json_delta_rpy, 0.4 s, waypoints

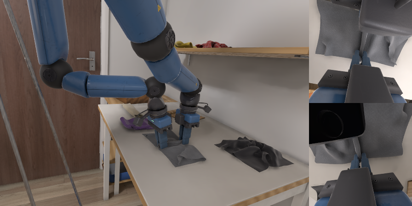R 552 88 14, 1 1 -100, -7 100 1, 11. L 447 80 18, 24 2 -97, 7 -100 0, 11. Base. Camera 134 -460 336, 43 87 -25, 90 -42 8

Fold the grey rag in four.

{"right": {"position": {"x": -0.7, "y": -0.8, "z": 3.8}, "rotation": {"roll": -0.3, "pitch": 0.6, "yaw": 0.0}, "grip": 0.04}, "left": {"position": {"x": -1.5, "y": 1.0, "z": 2.3}, "rotation": {"roll": 0.0, "pitch": -1.7, "yaw": -0.5}, "grip": 0.06}, "base": {"forward": 0.0, "left": -0.3, "turn_left": 0.0}}
